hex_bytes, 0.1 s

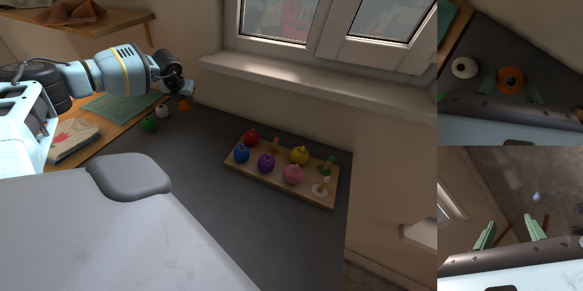R 393 608 -224, 34 87 34, -64 48 -60, 60. L -135 432 659, 9 90 43, 98 -1 -20, 52. Base. Head 46 46. Camera 1263, 0 72 70, 100 0 0

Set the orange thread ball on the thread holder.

80080080080080080073580783A75C8008008008CA800800800800800
